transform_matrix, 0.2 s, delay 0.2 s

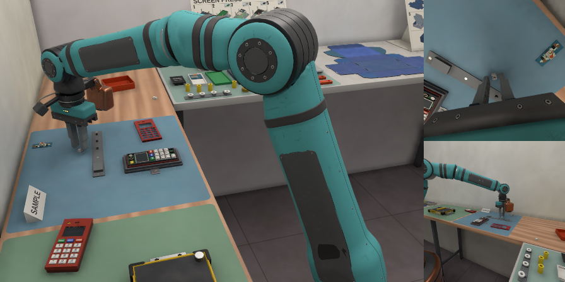R 782 -293 844, 0 0 -100, 97 -26 0, 21. Camera 267 543 1372, 16 -86 -49, -98 -18 0
matrix: 0.258 0.966 -0.003 0.782 0.966 -0.258 0.002 -0.293 0.001 -0.003 -1.000 0.844; gripper: 0.021

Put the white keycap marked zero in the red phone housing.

matrix: 0.258 0.966 -0.002 0.783 0.966 -0.258 0.002 -0.293 0.001 -0.002 -1.000 0.837
